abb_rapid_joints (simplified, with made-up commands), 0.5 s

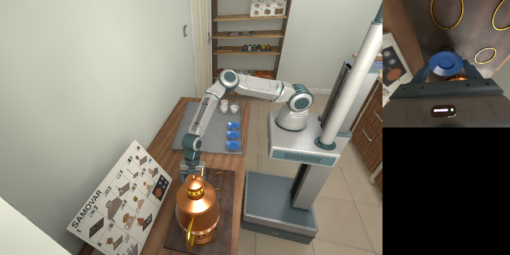R joints -10 70 55 81 -52 46 -28, 508 458 64, -5 29 -96, -99 -17 0, 84. Torso joints 564. Camera 304 965 827, 27 -75 -61, -96 -28 -8
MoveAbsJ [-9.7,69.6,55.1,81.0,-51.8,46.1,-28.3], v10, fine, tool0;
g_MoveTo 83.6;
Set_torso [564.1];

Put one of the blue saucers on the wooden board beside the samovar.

MoveAbsJ [-10.6,71.8,53.3,80.4,-52.9,43.9,-28.4], v60, fine, tool0;
g_MoveTo 73.6;
